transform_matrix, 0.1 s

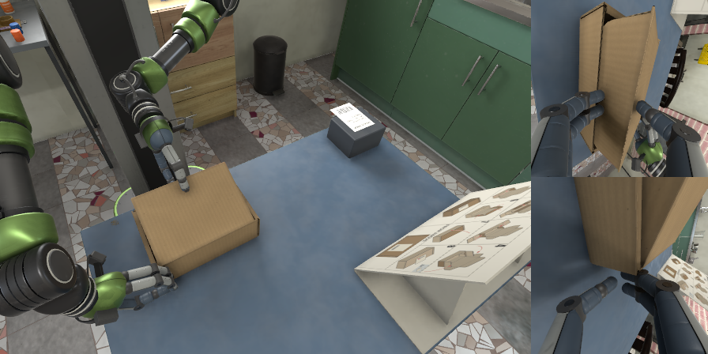R 575 -119 46, 3 79 -61, -2 61 79, 4, tips 0 -11 145, 12 10 146, -12 10 146. L 408 -8 114, 68 4 -73, 73 4 68, 43, tips 0 31 146, 12 -29 146, -12 -29 147. Base. Camera 852 -83 640, -53 36 -77, 53 85 3
right matrix: -0.999 -0.016 0.033 0.575 0.016 0.614 0.789 -0.119 -0.033 0.789 -0.613 0.046; gripper: 0.004; thumb: 0.000 -0.011 0.145; index: 0.012 0.010 0.146; middle: -0.012 0.010 0.146
left matrix: -0.059 0.731 0.680 0.408 0.998 0.043 0.040 -0.008 0.000 0.681 -0.732 0.114; gripper: 0.043; thumb: 0.000 0.031 0.146; index: 0.012 -0.029 0.146; middle: -0.012 -0.029 0.147
base: 0.000 0.000 0.000

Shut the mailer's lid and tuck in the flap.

right matrix: -0.999 -0.017 0.033 0.575 0.016 0.613 0.790 -0.119 -0.033 0.790 -0.613 0.046; gripper: 0.005; thumb: 0.000 -0.012 0.145; index: 0.012 0.011 0.147
left matrix: -0.059 0.863 0.502 0.397 0.998 0.049 0.033 -0.009 0.003 0.503 -0.864 0.103; gripper: 0.039; thumb: 0.000 0.029 0.145; index: 0.012 -0.028 0.147; middle: -0.012 -0.029 0.146
